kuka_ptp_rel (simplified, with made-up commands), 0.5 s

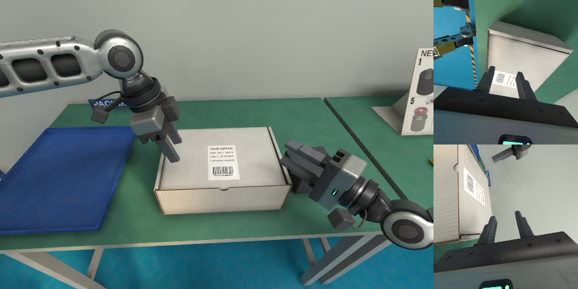R joints 73 80 -118 130 89 36 -119, 404 -177 199, 76 65 0, -1 0 100, 40. L joints 95 34 -94 100 100 -74 -27, 444 65 195, 0 -26 -96, 100 -3 0, 46. Torso joints 433. Base. Head -4 44. Camera 122 -6 510, 72 -5 -69, -7 -100 0

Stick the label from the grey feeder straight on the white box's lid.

R: PTP_REL {A1 0.12, A2 0.14, A3 0.09, A4 0.09, A5 0.03, A6 -0.19, A7 0.11}
L: PTP_REL {A1 3.49, A2 13.60, A3 1.33, A4 0.63, A5 5.20, A6 -6.61, A7 -12.16}
L: GRIP(60.0)
SET_torso({t1 -1.2})
